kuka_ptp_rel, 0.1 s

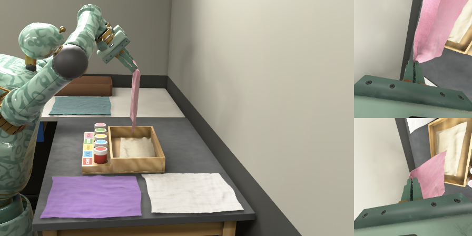R joints 157 35 -85 112 -126 117 -53, 533 -126 322, 70 0 -71, -71 0 -70, 3. L joints 150 24 -76 106 -139 129 124, 536 69 321, 70 0 -72, -72 1 -70, 3. Torso joints 113. Base. Camera 396 -1543 585, 20 93 -29, 98 -19 6

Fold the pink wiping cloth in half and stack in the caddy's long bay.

R: PTP_REL {A1 -0.23, A2 2.42, A3 0.50, A4 0.89, A5 0.11, A6 0.56, A7 -1.73}
R: GRIP(1.8)
L: PTP_REL {A1 0.23, A2 -2.31, A3 -0.14, A4 -1.41, A5 -0.09, A6 0.14, A7 0.63}
L: GRIP(1.7)
